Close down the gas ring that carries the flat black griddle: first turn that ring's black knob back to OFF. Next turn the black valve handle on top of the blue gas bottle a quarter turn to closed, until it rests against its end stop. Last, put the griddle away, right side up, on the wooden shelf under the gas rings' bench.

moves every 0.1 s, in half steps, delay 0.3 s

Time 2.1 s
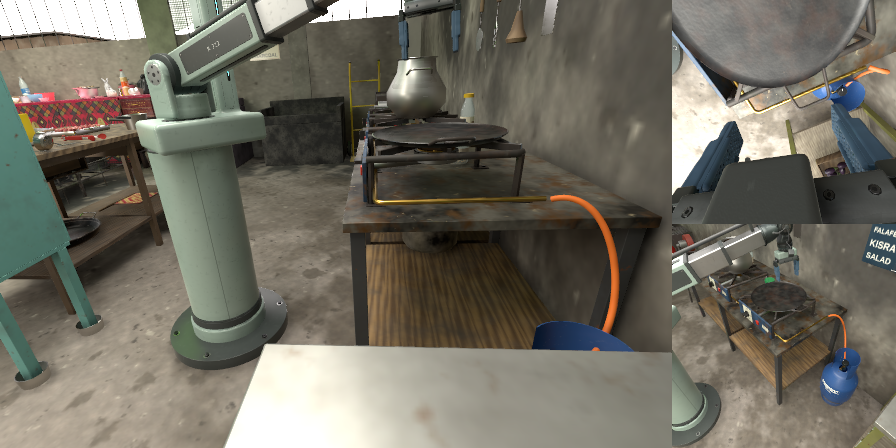C523 R551490454504599491595493468094e526440469

hold
R496502502503502499500
R489506507505504499500
R480514514510508499500
R469522521516512500500
R458530529522518499500
R450534533527522497497
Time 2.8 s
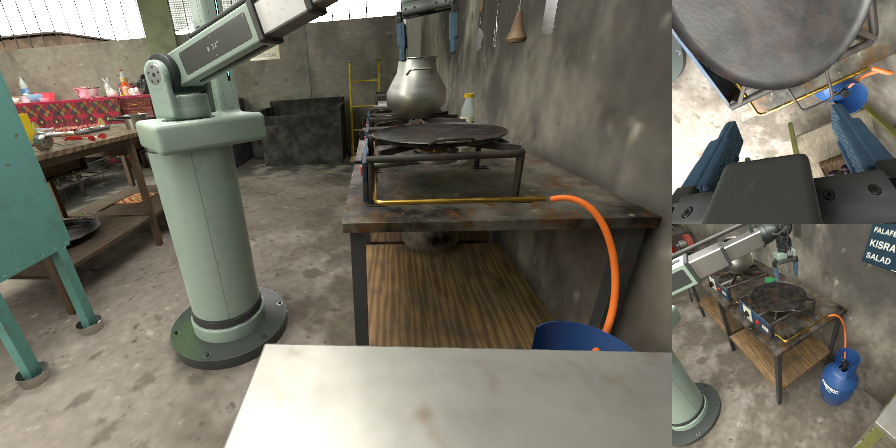C523 R549491455505600493594493466094e525440468

R447536536530522497500
R447534536529520498500
R447534536529522498500
R448534537529522498500
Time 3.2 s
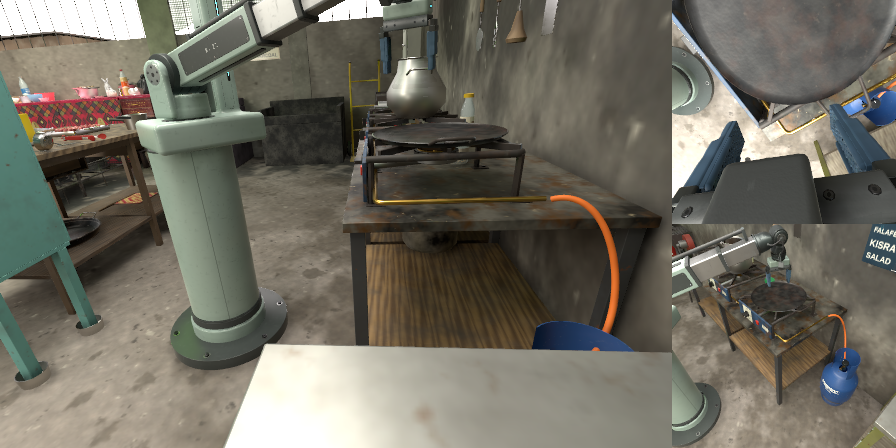C523 R539498461506599510588499452091e515446466

R449532535529522498500
R449534535529522498496
R448534534529522498500
R450532533529520498495
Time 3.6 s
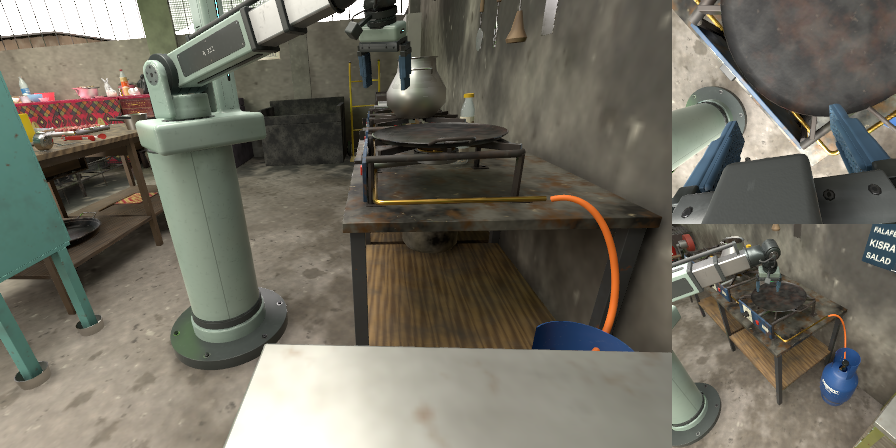C523 R527505469511595530579510439091e501455464

R450532533529520498500
R450532533530522501500
R454532531530522501500
R457532530530520501500
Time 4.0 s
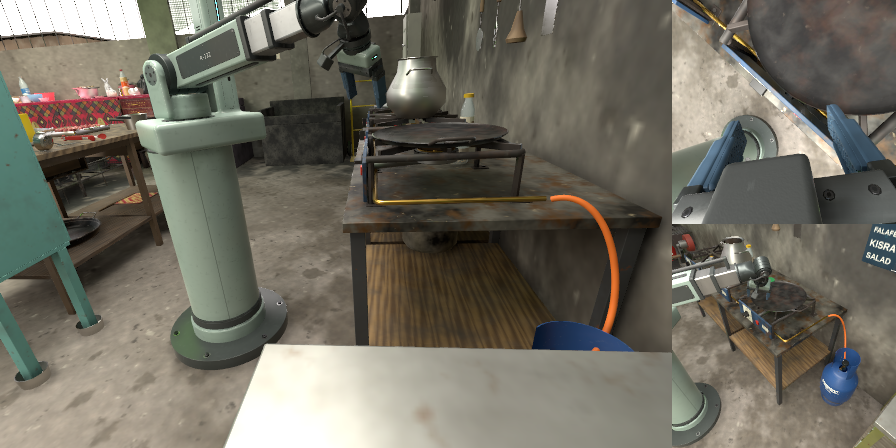C523 R516513477519586548568524431086e487466463

R458532529531520502497
R461532528530518504500
R463534527530518504500
R470534527530516504500
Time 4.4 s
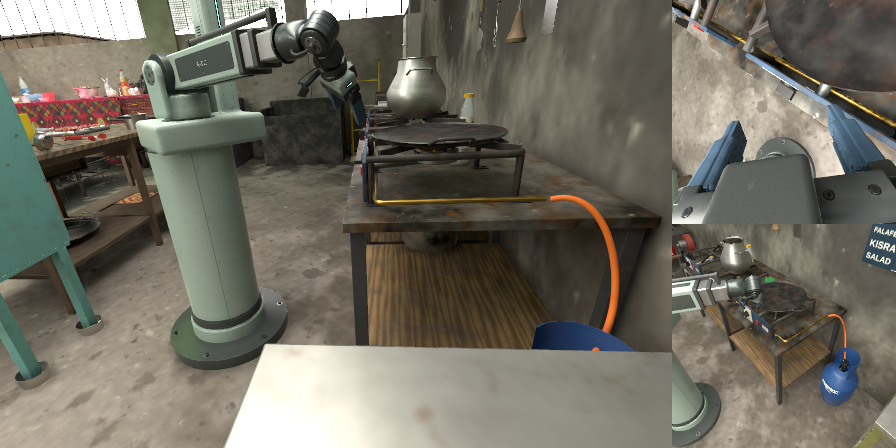C523 R506520484527573563556541428083e472478463

R475536523531516507500
R481538521531516507497
R486540520531516507500
R488542521533514508500
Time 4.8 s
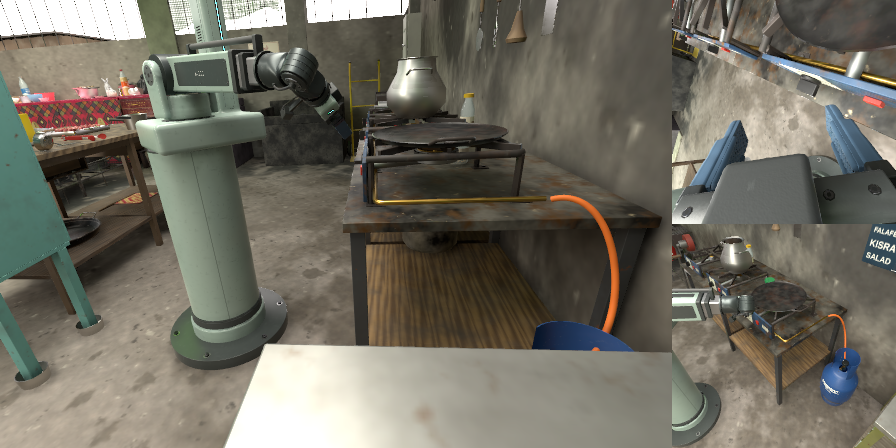C523 R499527490534557574545560433083e461491463

R491538520531514507500
R493536519530514508500
R493538519532514509500
R496536519532514509497
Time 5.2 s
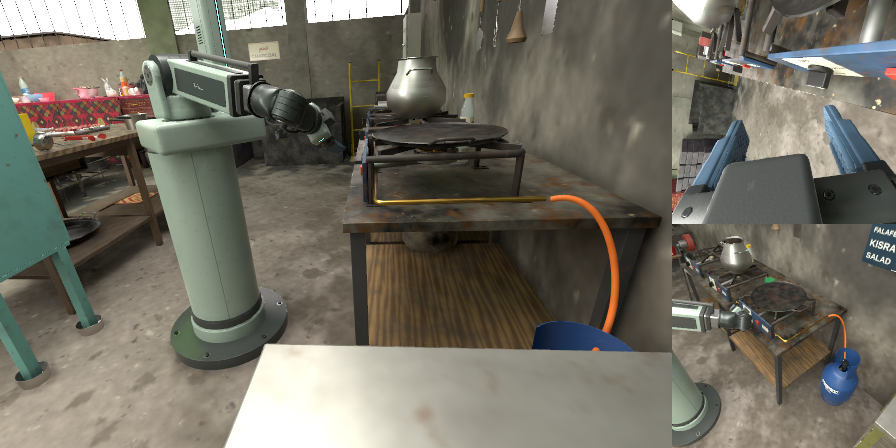C523 R495536494541540582534577446080e454506463

R498532520530512508500
R500530521531512511500
R503528523531514511496
R505526524531514511500
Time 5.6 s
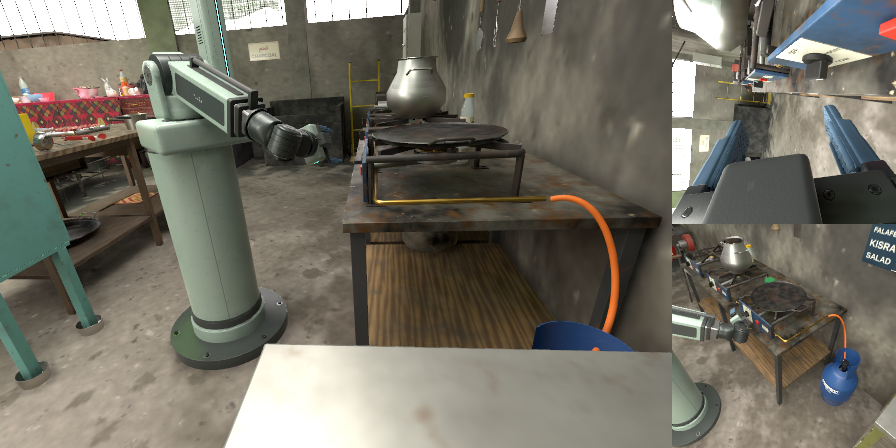C523 R494544499548522585523590463080e450521466

R509524524530514513500
R515524525530514513500
R520524526527514513500
R522520522523512511500
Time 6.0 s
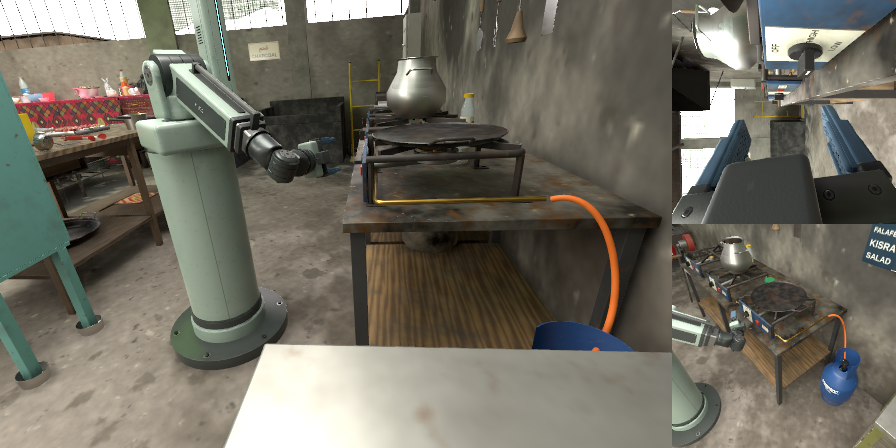C523 R495550504556506583513598484076e447534470

R518514517518510508497
R512510512510508506497
R508506507505504503497
hold
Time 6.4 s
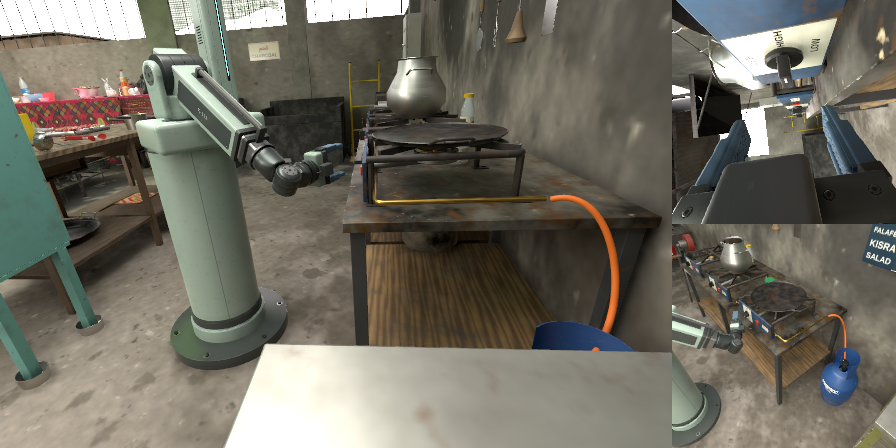C523 R499555509564496577503600503076e446543477

hold
hold
hold
R513500501497500501468
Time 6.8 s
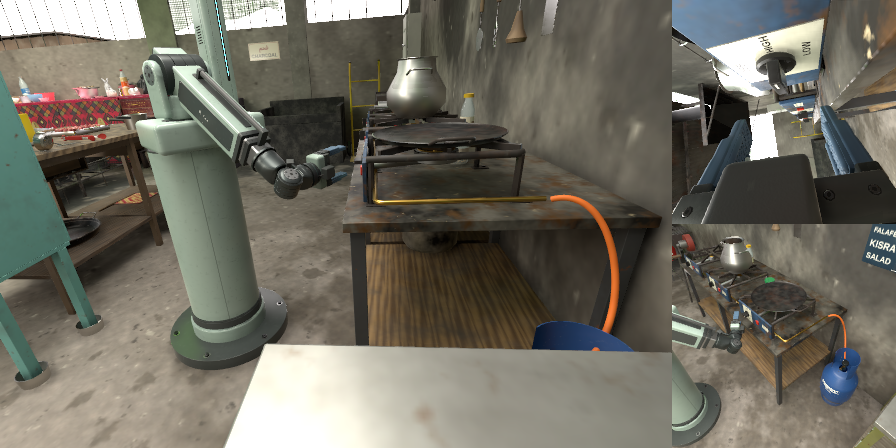C523 R501556510566494575501600507073e447546480

R528502500495500501460
R539504500495500501467
R547502499493500500475
R538500499
R519500499
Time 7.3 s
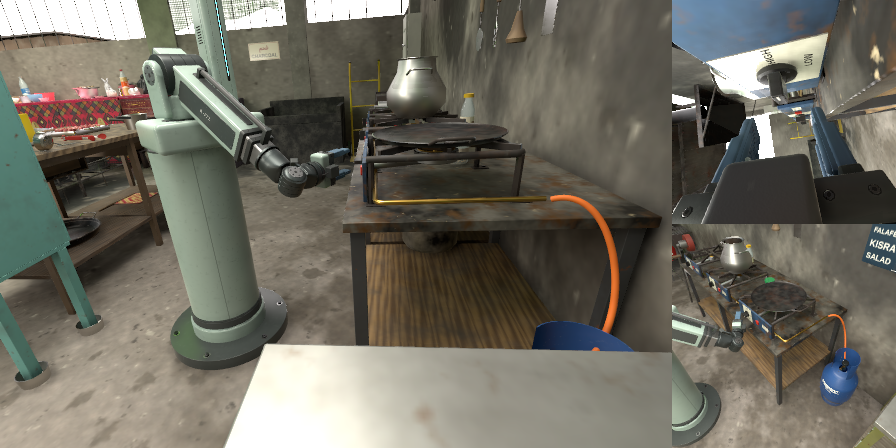C523 R505557511566496575500600505051e449545480

R509500501
hold
hold
R500500500500500500483
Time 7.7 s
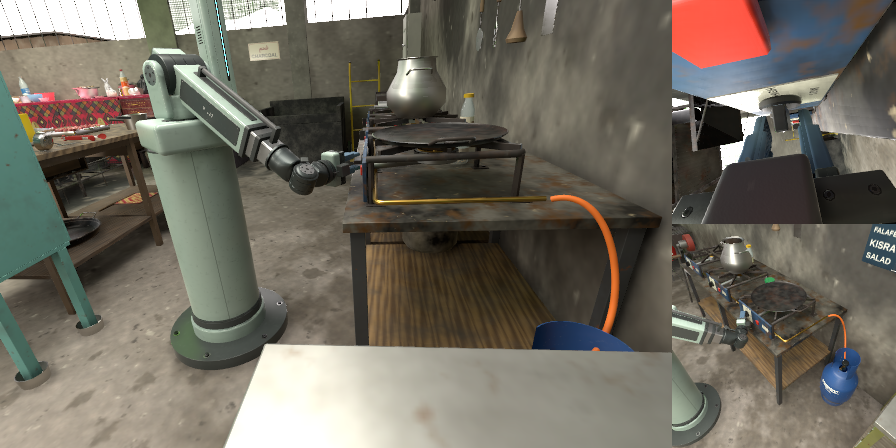C523 R512557511566499575500600502030e456544479

hold
hold
hold
hold
hold
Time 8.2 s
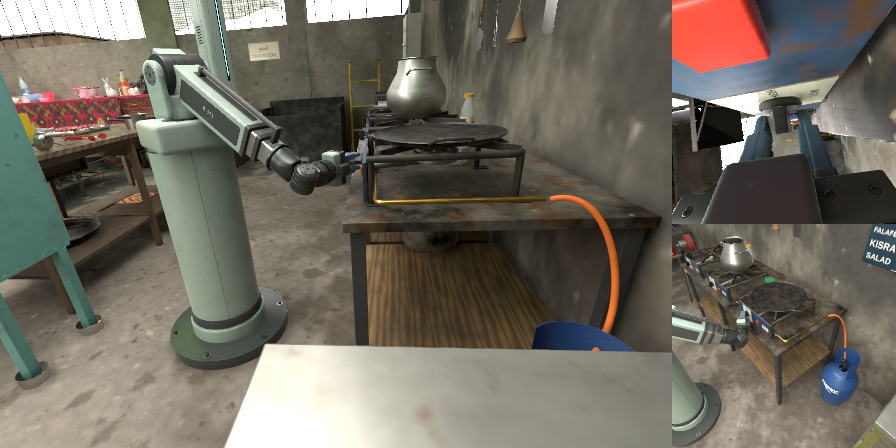C523 R512557511566498575500600502024e456544479

hold
R500502500495498501500
R498502499487496502500
R497502501480494502500
R497502501473492503500
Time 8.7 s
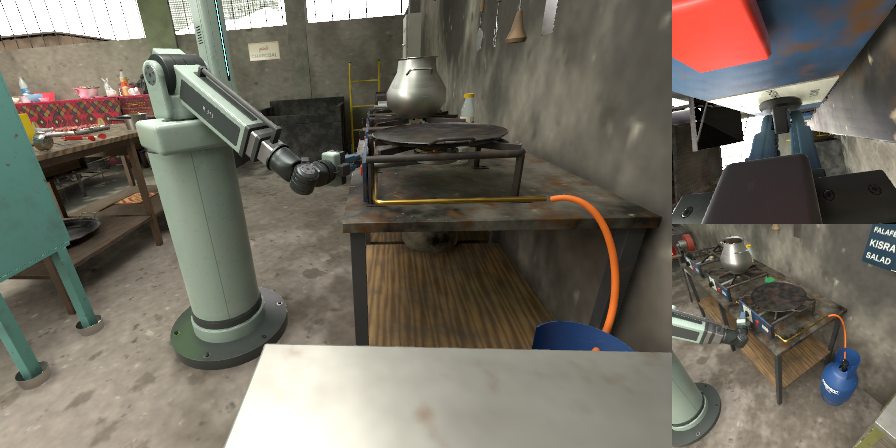C523 R512557511566499575500600502016e456544479

R497502501467488504500
R497502501466488506500
R498502499466488506500
R498502499468490507500
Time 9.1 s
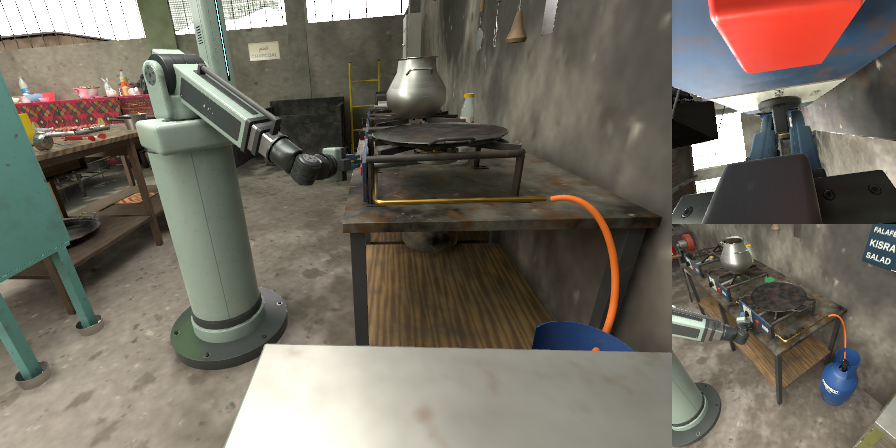C523 R511557511561514578498599484017e458539478

R498502499468490507500
R498502499467490509500
R499502497467490509500
R499502497469488510500
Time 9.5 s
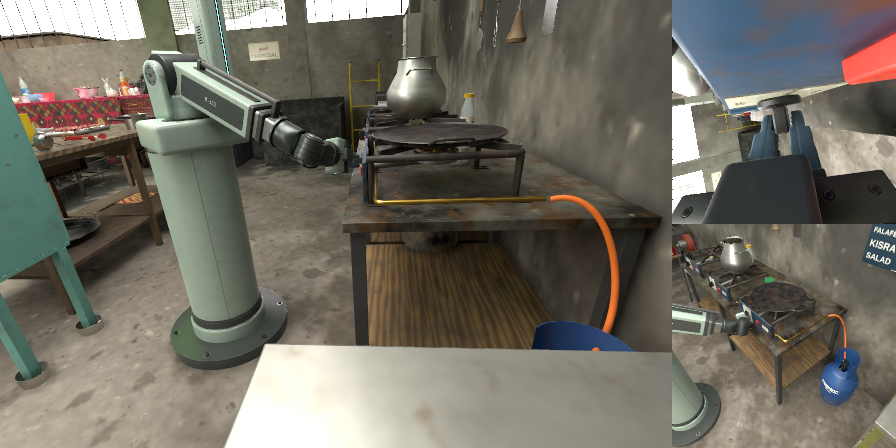C523 R511558511553537576495591459016e460528479

R499500497470488512500
R499500497470488512500
R499500497470490512500
R499500497469490514500
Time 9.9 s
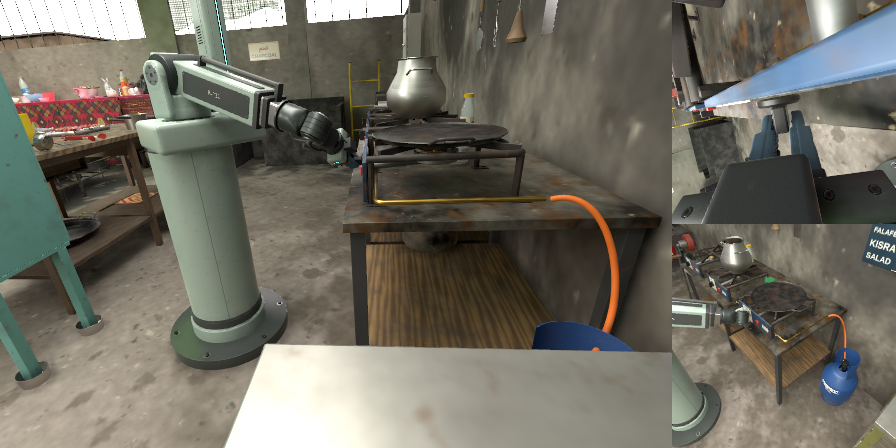C523 R510559510542560568494577436016e464518482

R501500498470490515500
R501500498470492515500
R501500498468494516500
R501500498469494514500
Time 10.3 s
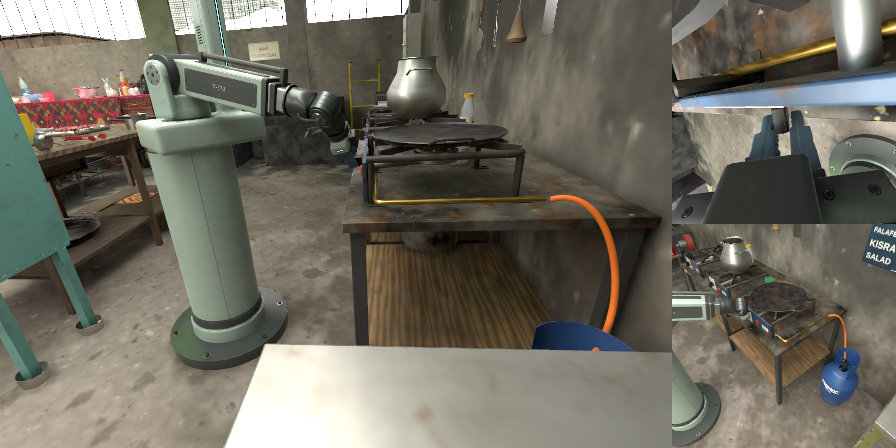C523 R509559510530579554492558419016e469509488

R503500499467494513500
R504500498467496513500
R504500498468498511500
R504500498469498510500
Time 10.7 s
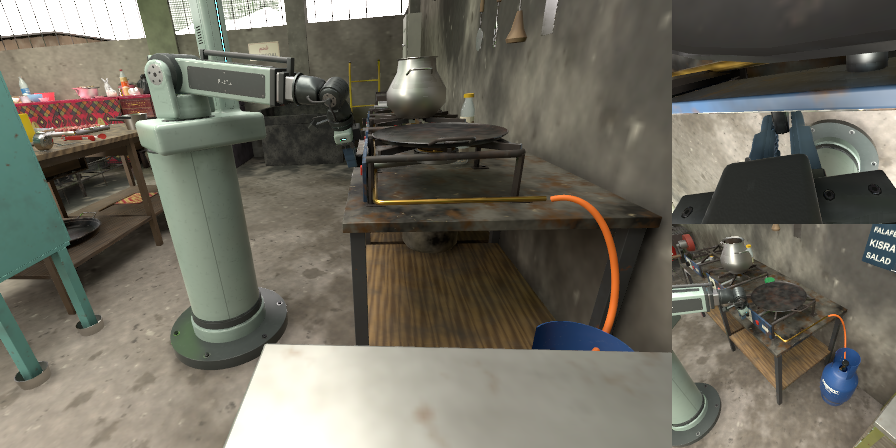C523 R508559509518592534491536407016e474503497

R505500499467500509500
R504500500470500508500
R504500500476500505500
R504500500485500503516
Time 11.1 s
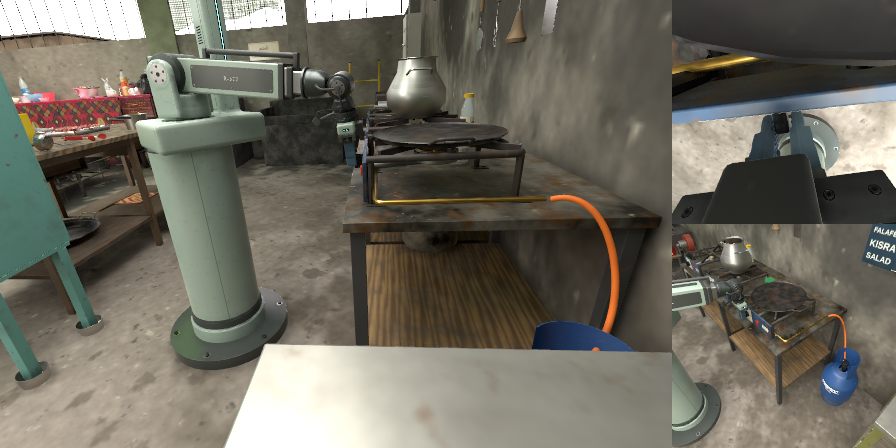C523 R508559508509599509491510401016e478499508

R506500501
hold
hold
hold
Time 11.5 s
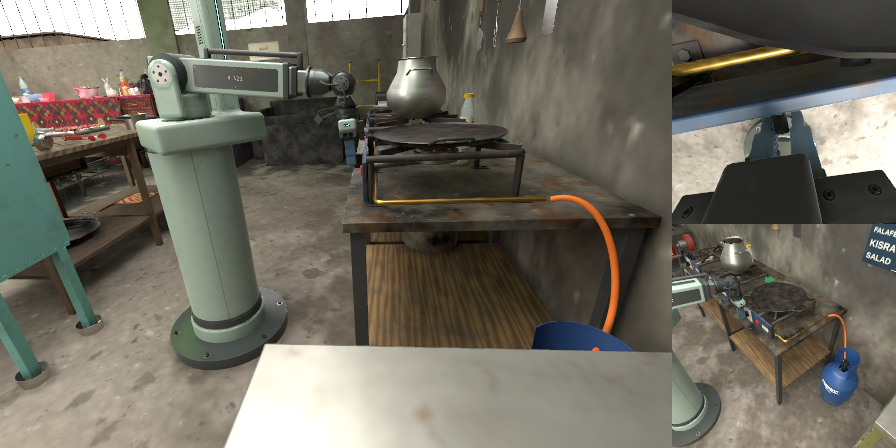C523 R508559508505600492491493401016e480499516

hold
R499500502
hold
hold
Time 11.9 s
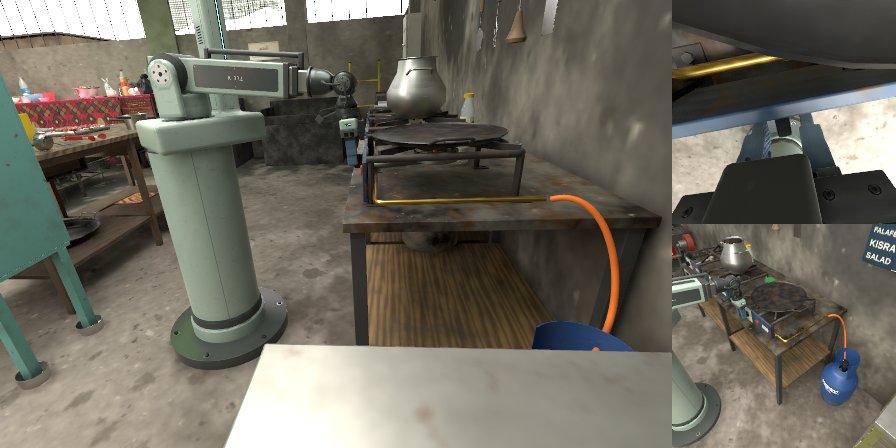C523 R508559508506600493491493401032e481499516

hold
R500488500
R499474497
R497458489499498502500
R492444479500496504500
R487434460499492506500
R481432441497488505500
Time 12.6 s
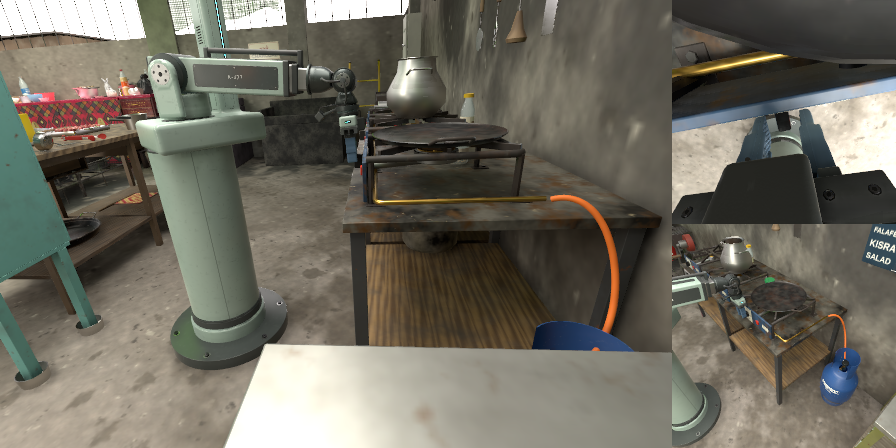C523 R508556508506600493491493401032e480496516

R483442423495486504500
R486448409495482501500
R498456404494480499500
R512460400493478496507
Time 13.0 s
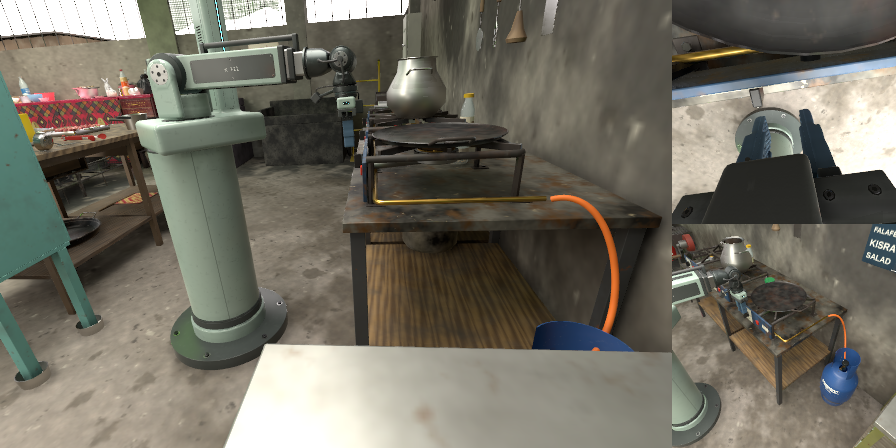C523 R506542500503600492497492400032e480485510

R524468403491478495500
R532472398492476493513
R540478400492476493500
R545484403492476493516
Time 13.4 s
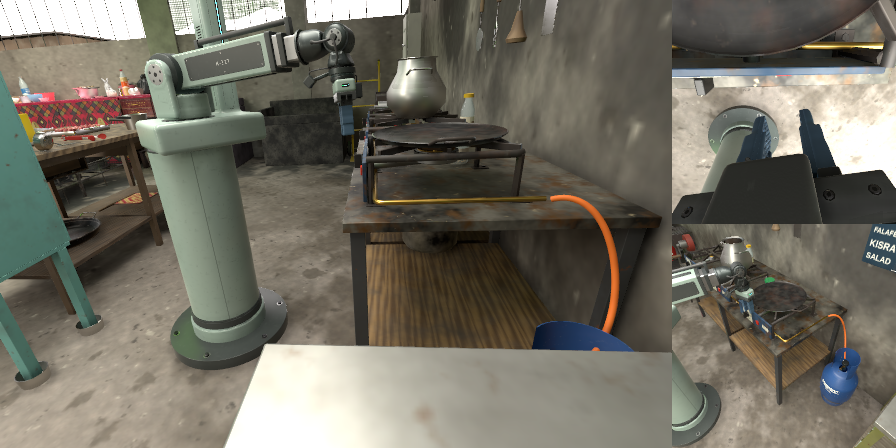C523 R505532479505599489512488401032e479477494

R548490405492476493500
R551496405495476493505
R554504408494476494500
R555512410493478496506
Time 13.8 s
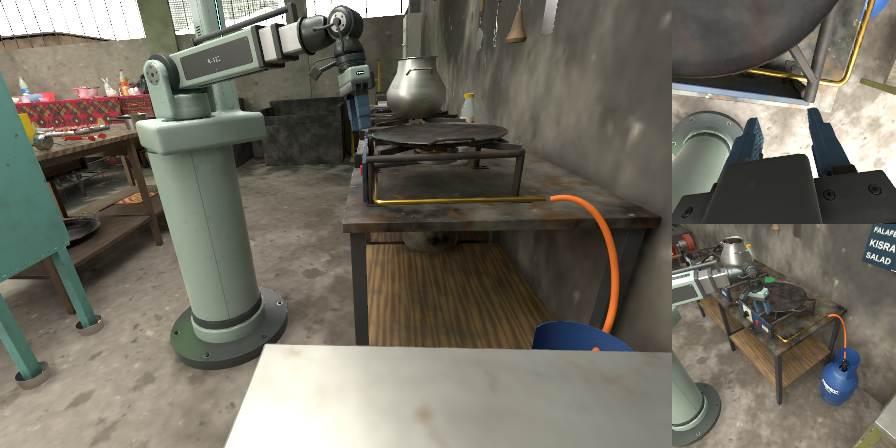C523 R514527457512598486529483406051e485473477

R558520413495478497500
R555528418495476497504
R557538418494476499500
R558544425494478499500
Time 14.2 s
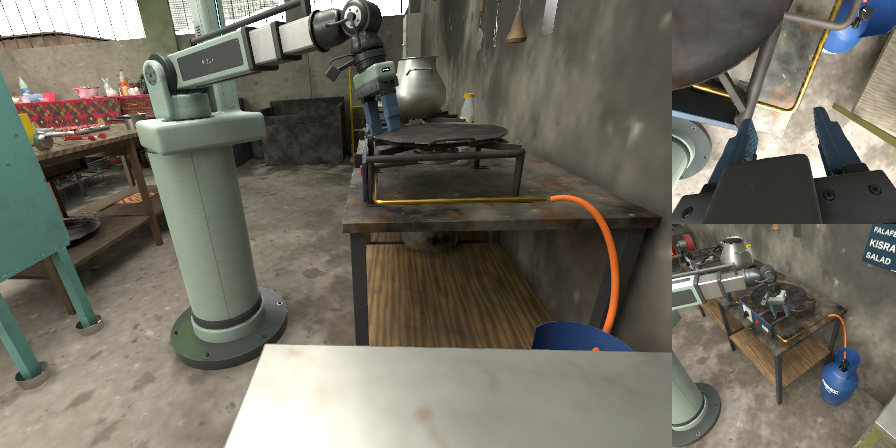C523 R526527437519597485545477413062e494474459

R559550428494478499500
R555554430496478500500
R558560432495478501500
R558560437495478501500
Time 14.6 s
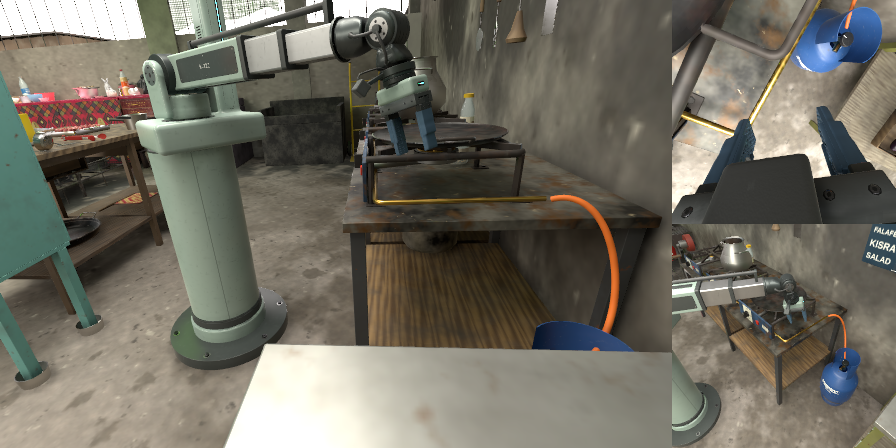C523 R539536419523596485559474424066e505481442

R556562440495478501500
R559568439495478501500
R559568442494478503500
R557568446495478504500
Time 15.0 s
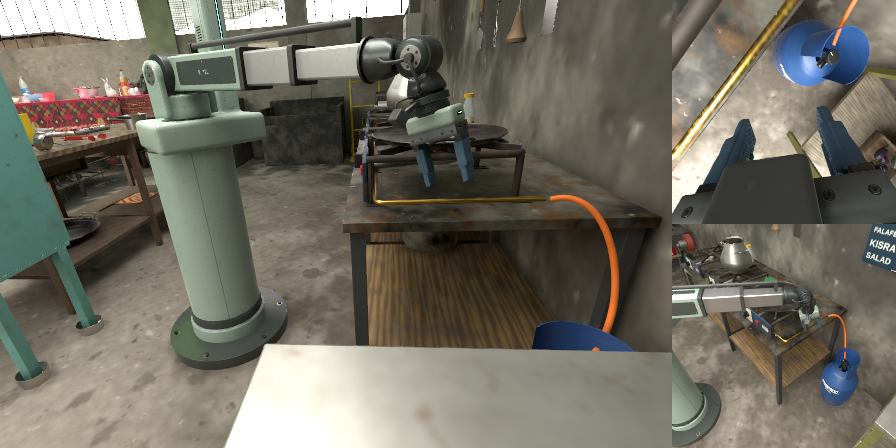C523 R552548404525596486571471436066e517492428

R556568447495478504500
R558574448495478504500
R557570450495478504500
R558572448495478504500
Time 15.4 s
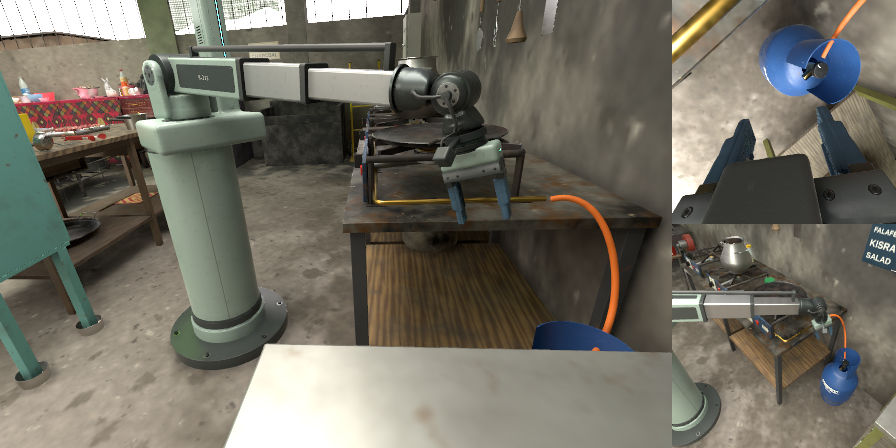C523 R565563392526596486582471450066e530506415

R558572448495478504500
R556572452496478507500
R556574452496480507500
R553572452497480505500
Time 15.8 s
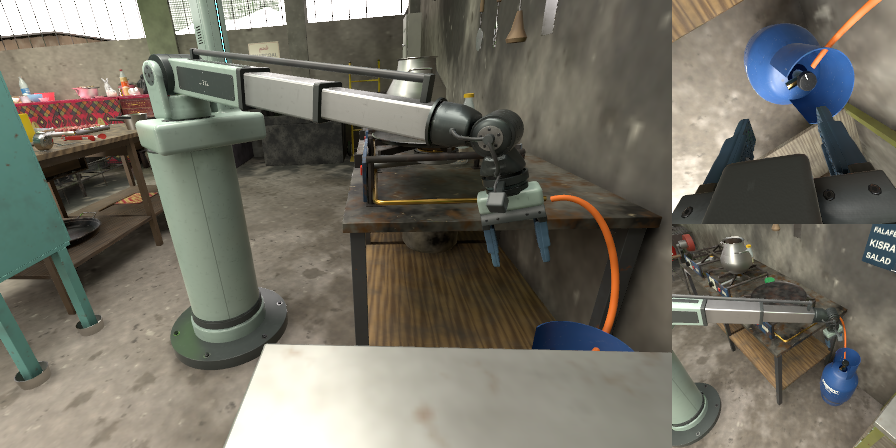C523 R578580380524596487590473466066e545520402

R548566458497480505500
R542554464497484505500
R530542473498488503500
R516526484499494502500
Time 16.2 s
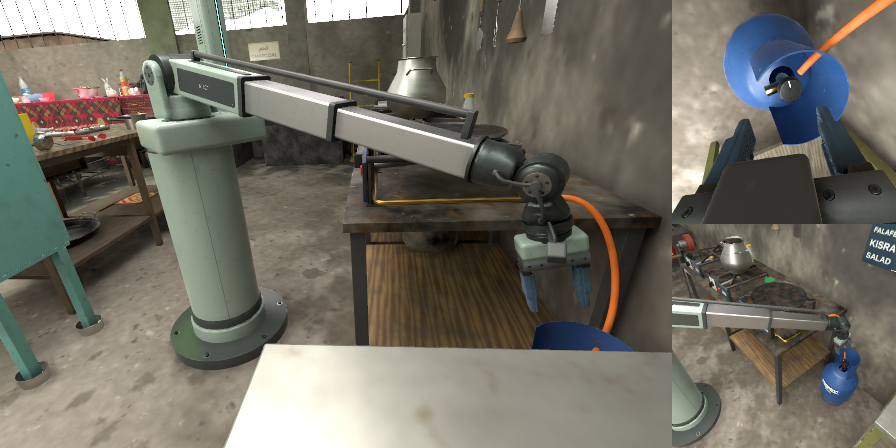C523 R590596369522597488596476483066e559535391

R509510493499498502500
hold
hold
hold
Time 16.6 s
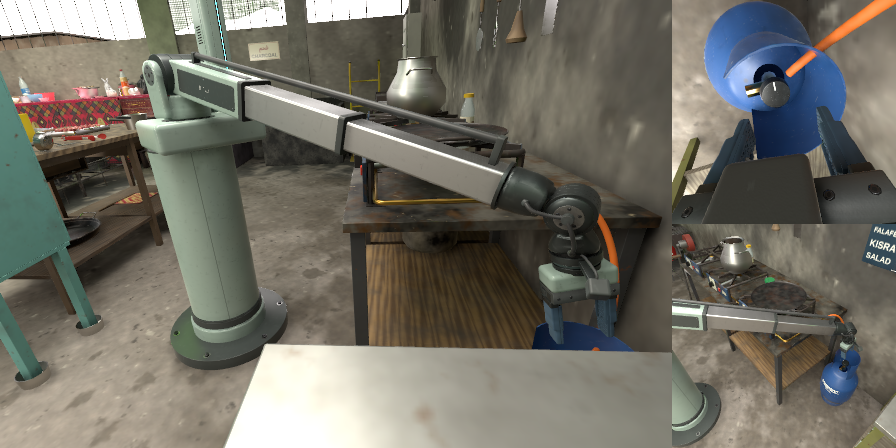C523 R597606363520597489597479492066e567544384

R501510498503500502500
R502524497508500507500
R501542494511500513500
R502556492513498517496
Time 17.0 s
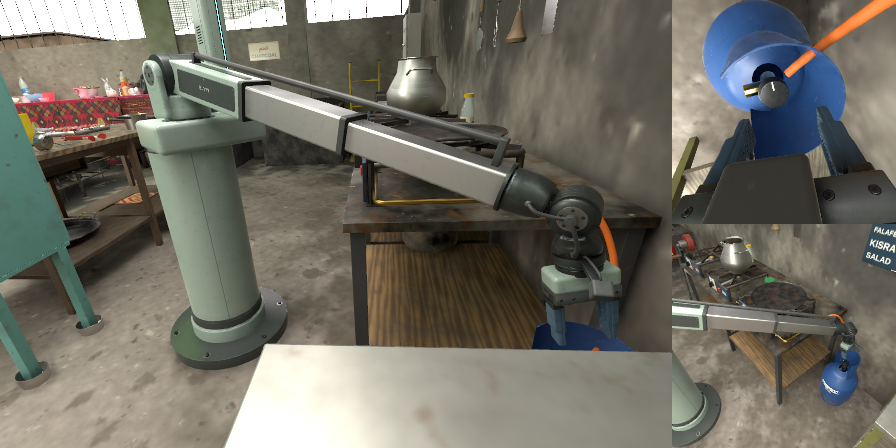C523 R598606363519597489598480492066e567544384

R503568495511498513500
R502572497507500509493
R501566498
R500552500
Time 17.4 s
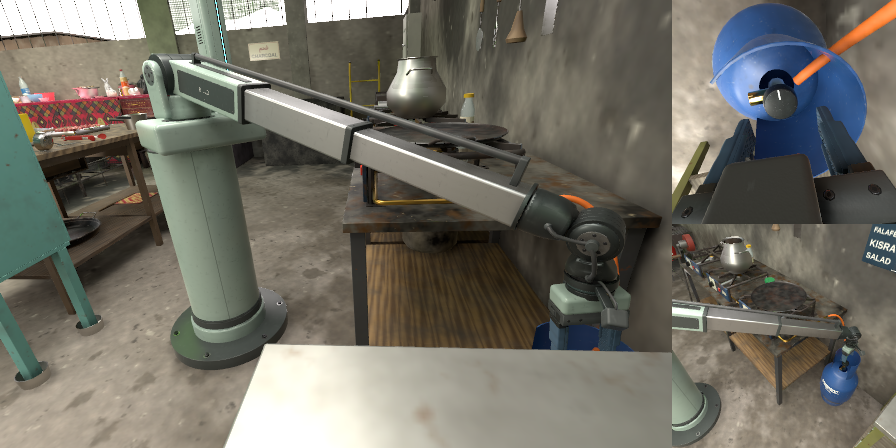C523 R598616362510599497599490492066e573551379

R499536502
R500520500
hold
hold
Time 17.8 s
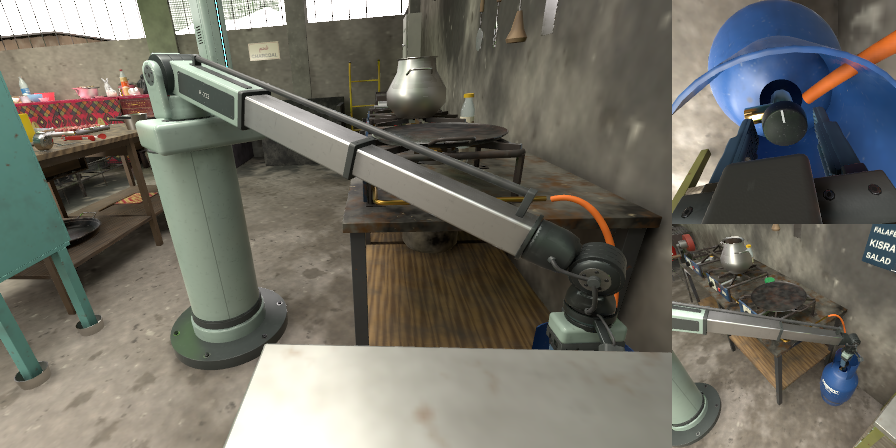C523 R598630362507600499599493491059e576564377

R500500500500500500485
hold
hold
hold
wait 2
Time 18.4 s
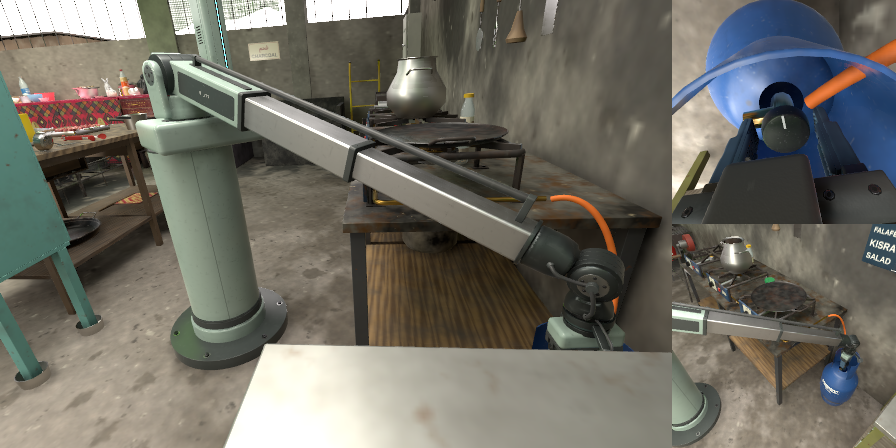C523 R598631362507600499599493491059e576566377

R498500499500504500500
R498500499502518501500
R498500499502536501500
R498500499504554500500
